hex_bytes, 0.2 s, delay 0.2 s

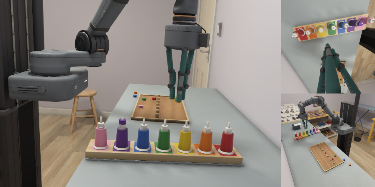R 116 169 746, 0 100 0, -84 -1 -55, 18. Base. Camera 335, 1 22 98, 100 -5 0

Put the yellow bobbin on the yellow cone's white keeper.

8E18278938027FA84EE62800800800
